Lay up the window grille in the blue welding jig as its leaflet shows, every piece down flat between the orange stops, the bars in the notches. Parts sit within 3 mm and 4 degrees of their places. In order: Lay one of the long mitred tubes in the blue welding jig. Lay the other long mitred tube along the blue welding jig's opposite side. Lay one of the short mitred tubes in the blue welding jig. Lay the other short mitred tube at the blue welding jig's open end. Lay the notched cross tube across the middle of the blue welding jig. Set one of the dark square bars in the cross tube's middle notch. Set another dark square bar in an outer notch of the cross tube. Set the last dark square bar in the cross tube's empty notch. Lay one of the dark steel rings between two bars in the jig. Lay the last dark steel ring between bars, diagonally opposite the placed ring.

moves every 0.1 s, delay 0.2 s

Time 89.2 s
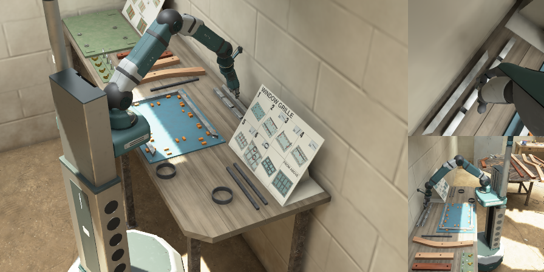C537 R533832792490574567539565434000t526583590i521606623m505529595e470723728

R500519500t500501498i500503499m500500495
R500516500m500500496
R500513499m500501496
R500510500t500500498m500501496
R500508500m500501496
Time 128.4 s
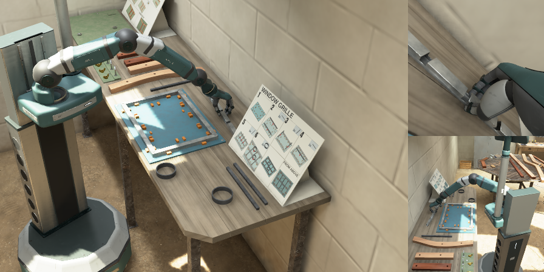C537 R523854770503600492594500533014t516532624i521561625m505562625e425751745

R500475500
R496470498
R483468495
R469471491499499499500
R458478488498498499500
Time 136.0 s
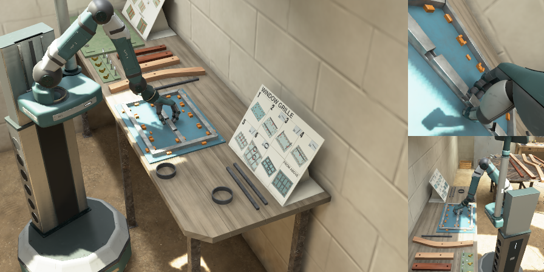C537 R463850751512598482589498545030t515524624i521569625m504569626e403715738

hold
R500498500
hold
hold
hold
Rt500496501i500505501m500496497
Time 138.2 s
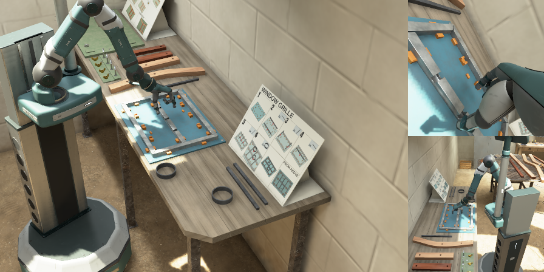C537 R460841763517597481581497559046t515505625i515587625m506544574e396710741

R487497551497482496500t500510500i500488500
R488497552497483496500t500509500i500487500
R488497553497483496500t500509500i500494500
R488496554498483496500t500510500i500494500
R489496555498484496500t501507498i501490498m500500499
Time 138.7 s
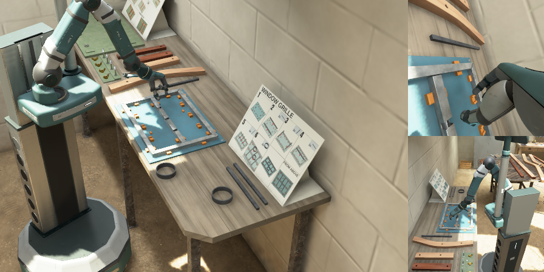C537 R453839791532593482555497583020t515521625i515568626m506543574e391710754

R489497555498485496500t500504500i500497500m501500500
R489497554498486496500t501508498i501491498m500500499
R488497553499486496500t500500501i500504501m500500501
R488497553499487496500
R488497553499487497500t499497501i499505501
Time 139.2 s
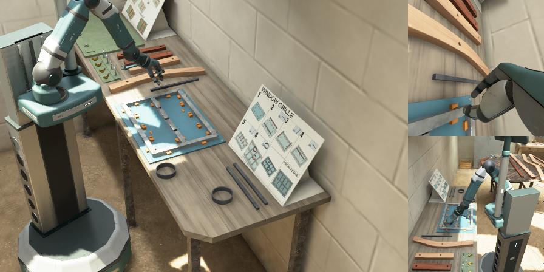C537 R449837816541590488533498594007t516530624i516561625m506543573e388713762

R488497553499488497500
R488497553499488496500
R487498552499488496500
R488498549500489496500
R489497545500491497500
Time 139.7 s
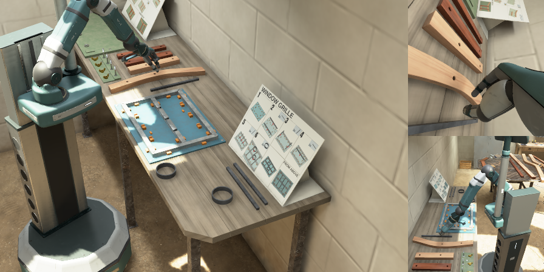C537 R444836843549587496510499599011t515528625i515565626m506543574e385718773

R491498535500493498500
R493499524500495498500
R495499513
hold
hold
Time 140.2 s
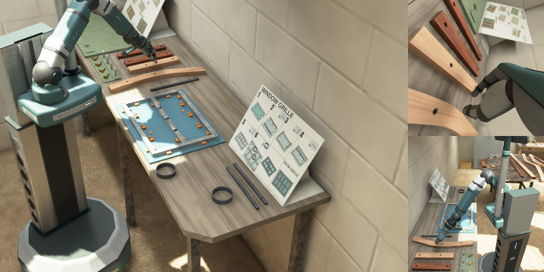C537 R440835862554584502497500600012t515528625i515565626m506543574e383724781

hold
B502500499
B508500498
B517500496
B526500492
B535499486
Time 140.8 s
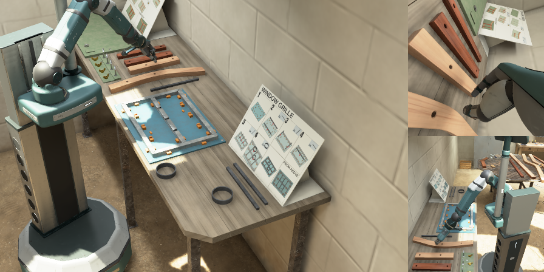C537 R440835862554584502496500600012t515528625i515565626m506543574e384724781

B543499482
B550498482
B556498482
B561498483
B566497483
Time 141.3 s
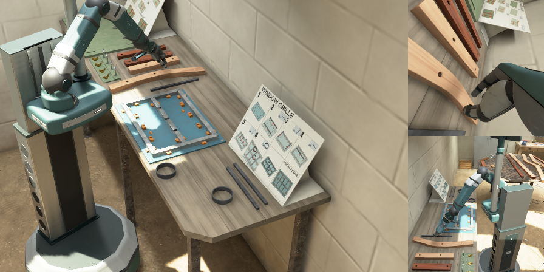C537 R456835846554584501498500600012t515528625i515565626m506543574e398724766

B570497483
B571497486
B572497488
B571497488
B570498490
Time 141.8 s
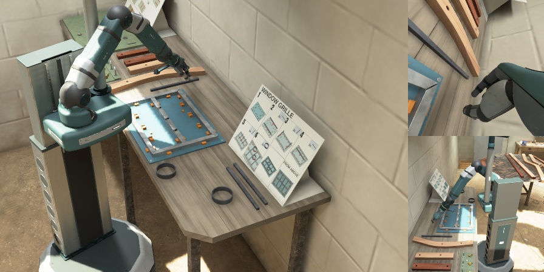C537 R486835814553584499503499600012t515528625i515565626m506543574e424724738

B567498492
B563498492
B558498492
B552498494
B545499495
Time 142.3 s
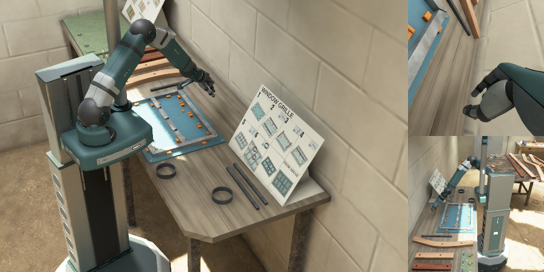C537 R515835780553585496508499600012t515528625i515565626m506543574e449724707

B537499497
B529499497
B519499498
B510499500
hold
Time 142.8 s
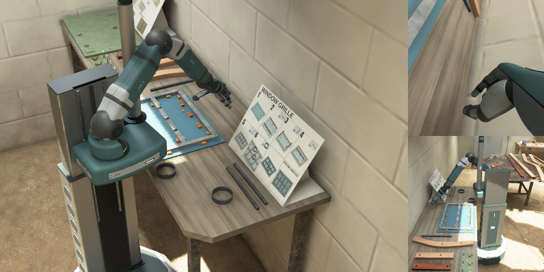C537 R531835759553585495511499599012t515528625i515565626m506543574e463724688

hold
hold
hold
hold
hold
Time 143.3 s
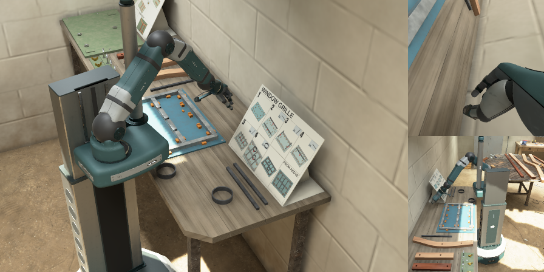C537 R532835758553584495510500599012t515528625i515565626m506543574e464724686

hold
hold
B500500504
B500500514
B500500528
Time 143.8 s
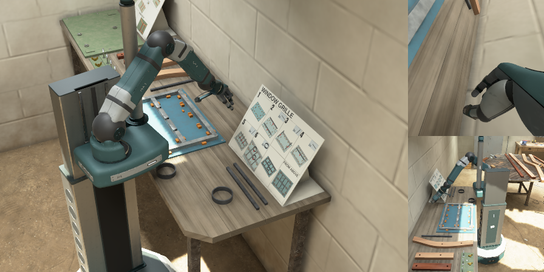C537 R532835757553584495511500599012t515528625i515565626m506543574e465724686

R499500501 B500500542
B500500554
R499500501500500500500 B500500564
B500500571
B501500575
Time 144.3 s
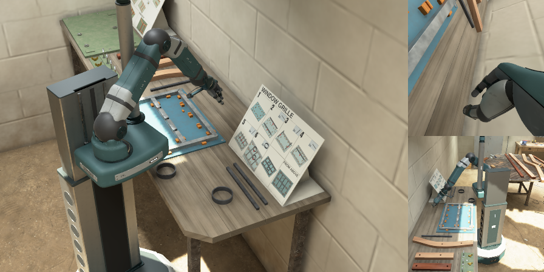C537 R519835771553585501499499600012t515528625i515565626m506543574e460724692

B501500575
R500499499 B501500573
B500500567
B500500558
B500500548
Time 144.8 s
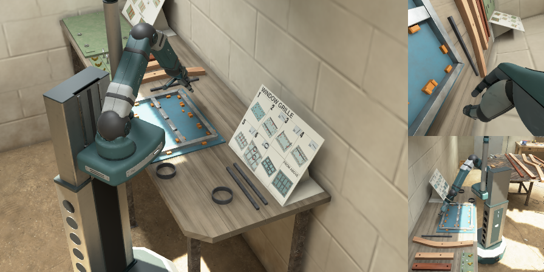C537 R482835795551585515473499596012t515528625i515565626m506543574e447724703

B501500535
R501500499 B501500520
hold
R501500500
R500500500
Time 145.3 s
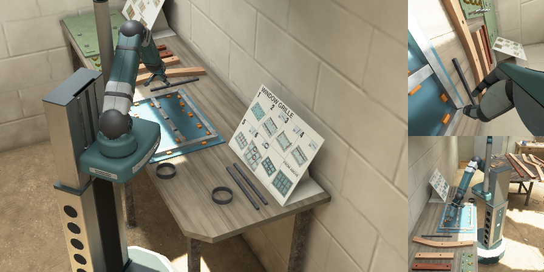C537 R458835804548584523458500591012t515528625i515565626m506543574e438724708

hold
hold
R502501510
R505502523
R508503536
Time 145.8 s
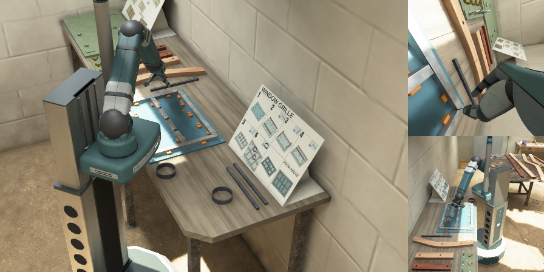C537 R459835804548584523458499591012t515528625i515565626m506543574e438724708

R509503543
R510503546
R509503545
R507503536501500500500
R505502525
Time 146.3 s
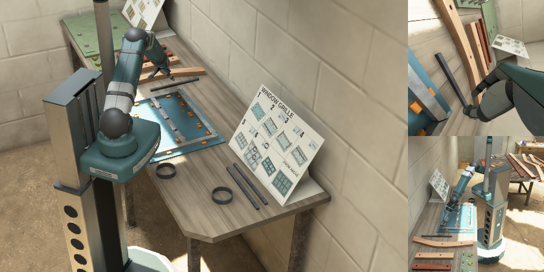C537 R463836822548585522458500591012t515528625i515565626m506543574e440737716

R502500513
hold
hold
hold
hold
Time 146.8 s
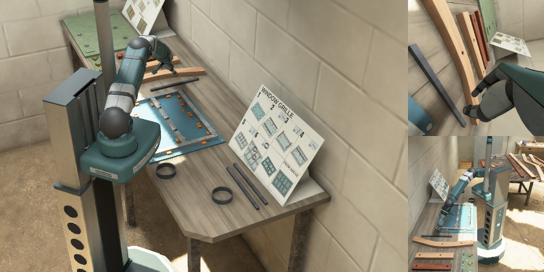C537 R465837834548585522458500591012t515528625i515565626m506543574e441748721

hold
R499499501
hold
hold
hold
R500511500
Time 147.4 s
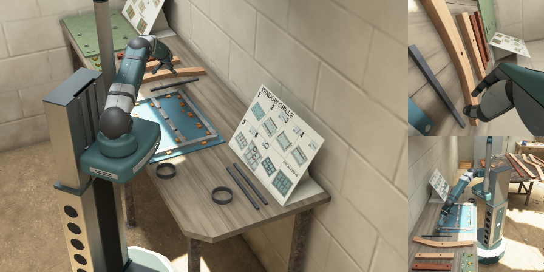C537 R465837834548584523458499591012t515528625i515565626m506543574e440748721

R501522501
R501529501
R501529501
R500524499
R500518499
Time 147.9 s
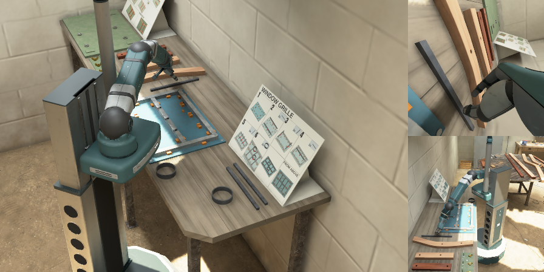C537 R465846835548585523458500591012t515528625i515565626m506543574e441753723

R500513500
R499510500
R499506500
hold
hold
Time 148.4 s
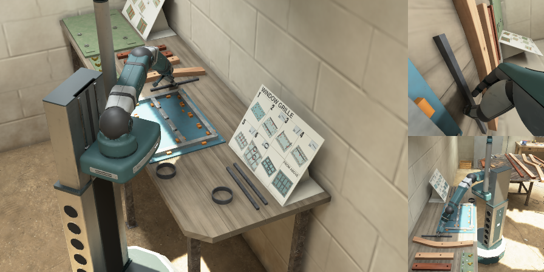C537 R465855834548584523458499591012t515528625i515565626m506543574e441760725

Rt500507500i500494500
hold
Rt501507500
Rt501506500i501494500
Rt501506500i501497500
Rt500506499i500499499
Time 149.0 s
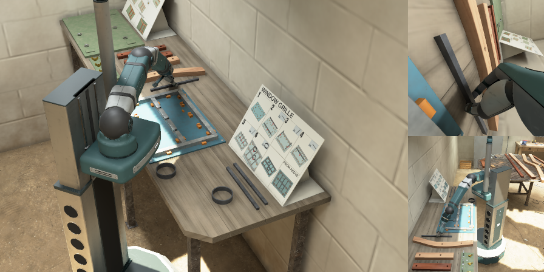C537 R465855835548584523458499591003t514534625i515561626m506543574e441761725

Rt501504498i501494498
Rt501508497i501489497m500500497
Rt502512495i503485495
R500500499i502486495m500500497
Rt501513496m500500497
Rm500500497
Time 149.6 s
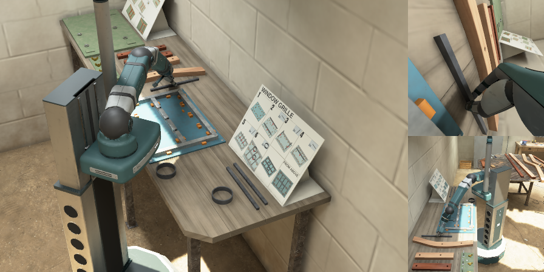C537 R465855835548584523458499591000t515536625i516558626m506543572e441761725

Rt501511497i502489497m500500497
Rt501507498i501493498m500500497
Rt501506498i501494498m500500497
hold
hold
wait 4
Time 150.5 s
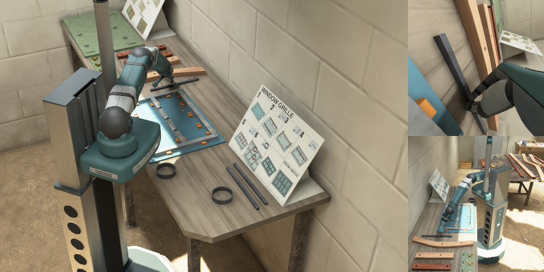C537 R465855834548584523458499591000t515536624i516558626m506544566e441760725

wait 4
R500493500
R500484500
R500472498
R499465492
R497466476500500499500
R495473459
R494482449501500499500
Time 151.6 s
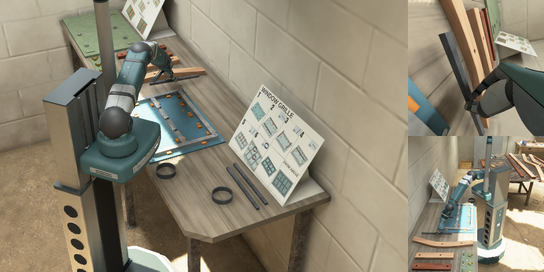C537 R465845833549584523458499591000t516536625i516558626m506544566e441752723

R494488446501500499500
R495494444500500499500
R495496444
R495498444500500499500
R495498444500500499500
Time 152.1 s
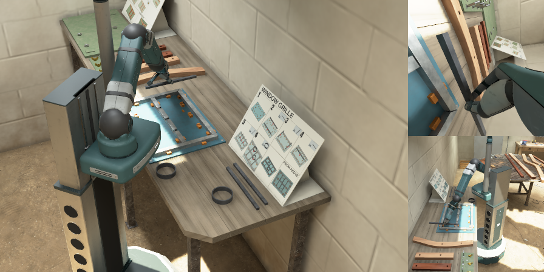C537 R462836808550583525458498591000t516536625i516558626m506544566e439727710

R495498444500500499500
R495498444
R495499444500500499500
R495500445500501499500
R495502447500501499500
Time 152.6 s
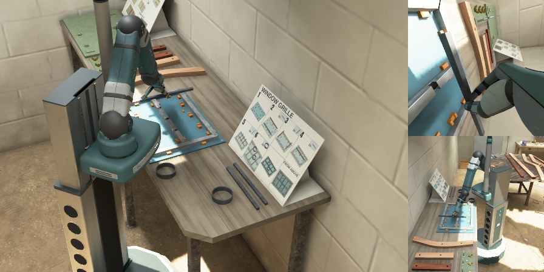C537 R459835779552582526458498591000t516536625i516558626m506544566e437714697

R495505452
R497509465
R499511479
R501508491
R501503496
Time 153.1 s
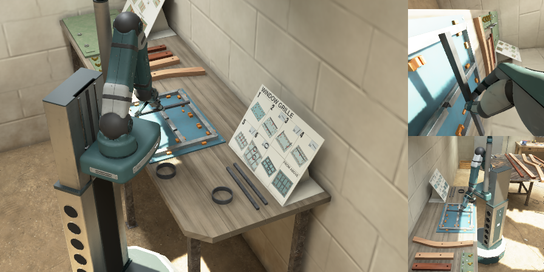C537 R456837754553581526458498591000t516536625i516558626m506544566e437708690

R501500499500500500500
hold
R500499500500500499500
R500498500500498498500
R499497499501497496500
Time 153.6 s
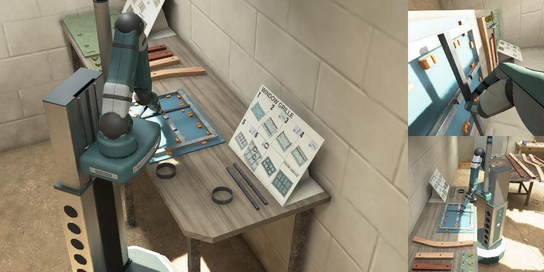C537 R456839751553581525459499591000t516536625i516558626m506544566e438709692

R499497499501496495500
R500497500501496495500
R500498500
hold
hold
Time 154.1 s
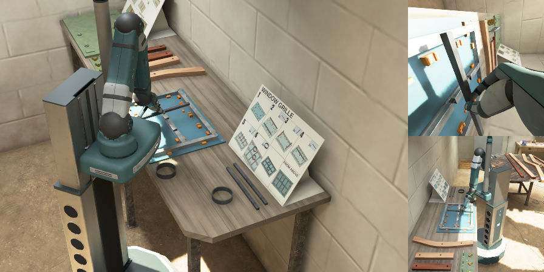C537 R456838751557577529454501589000t516536625i516558626m506544566e437709692

hold
hold
R500502499
R499505498
R499508499
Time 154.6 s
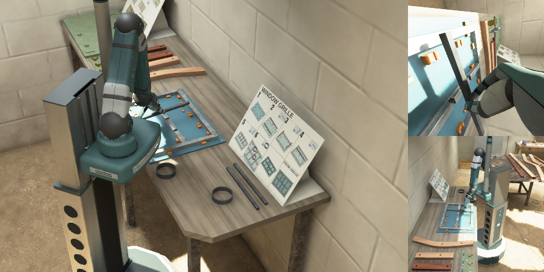C537 R456838751557576530453501588000t516536625i516558626m506544566e437709692

R500509499
R500510500
R501510500
R501510500
R501510500
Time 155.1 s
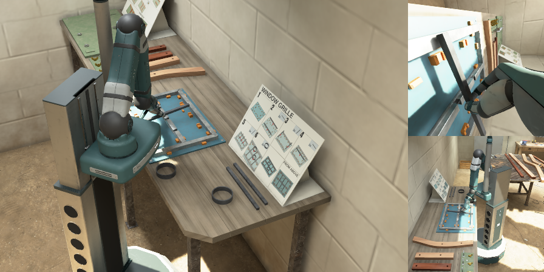C537 R456843751557576530453501588000t516536625i516558626m506544566e439714697

R501510500
R501509500
R501505500
hold
R500500500500500500500
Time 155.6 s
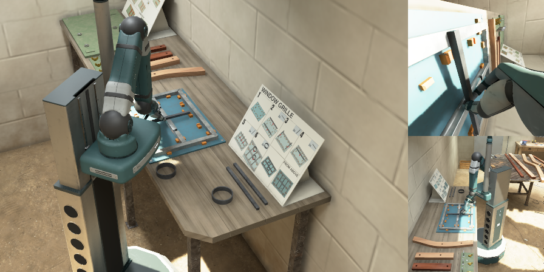C537 R456848751558576530454501589000t516536624i516558626m506544566e440718701

hold
Rt500505499i501495499
R500500500t500502500i500498500
R500501500t500499500i500501500
Rt500497500i499503500
Rt500495499i499505499
R501499500t500494499i499506499m500500502
R499499499t500494500i500504500
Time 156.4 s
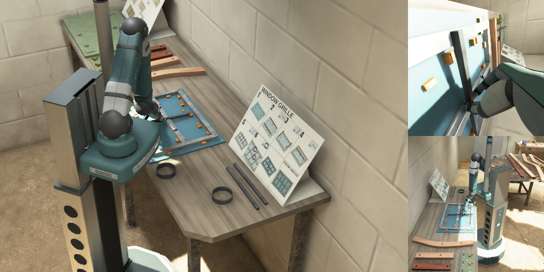C537 R456849751558576529454501589003t516534625i516560626m506544566e440719702

R494499497499500502500t500498500m500500502
R489500494498500503500m500500502
R487500493498500504500i500499500m500500502
R488500494498500504500m500500502
R492500497m500500502
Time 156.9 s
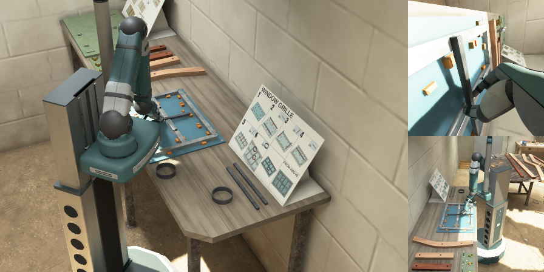C537 R454849750556578528454501589011t515529624i515565626m506544568e439718701

Rm500500502
Rm500500502
Rm500500502
Rt499504500i500494500m500500503
hold
Rt500504500i501494500
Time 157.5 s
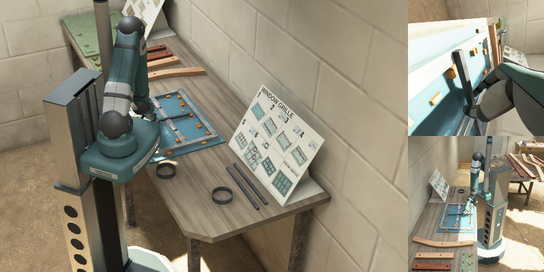C537 R451849749553580527454501589010t516529624i515564626m506543572e437717701

Rt500504500i501494500
Rt500504500i500499499
R500500499t500504500i500499499
Rt501502499i501494498
Rt501508497i502486496m500500498
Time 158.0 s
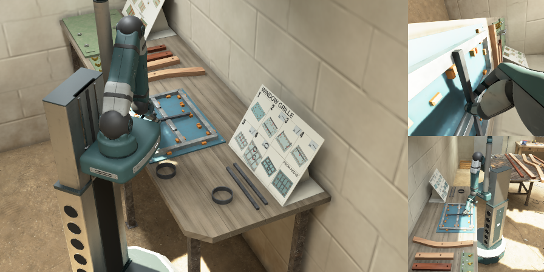C537 R451849749553580527454501589002t515534624i516559626m506543574e437717701

Rt502514495i504479493m500500497
Rt502517494i504479492m500500497
Rm500500497
Rm500500497
Ri492481491m500500497
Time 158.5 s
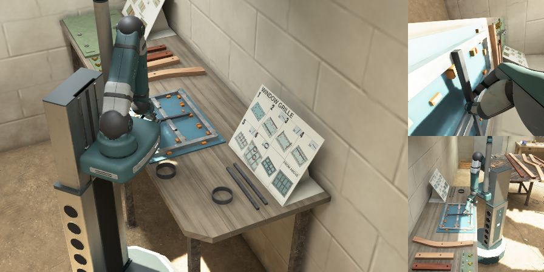C537 R451849749553580527454501589000t516535624i521556626m506543572e437717701

Rt502517494i491481491m500500497
hold
R500500500t507516494i503481492m500500497
R504499501500500499500
R507499503501501499500
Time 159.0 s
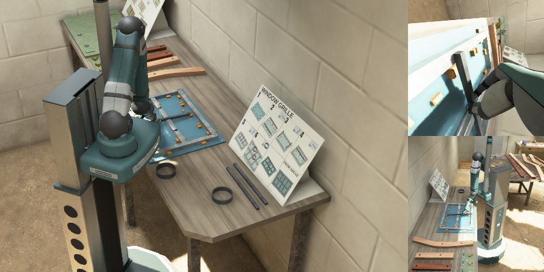C537 R451849749553580527454501589000t513535624i516556626m507544568e437717701

R510499504501501499500t506517494i503482493m500500497
R510500504501501499500
R508501503501501499500
R505502501m500501499
R503503500
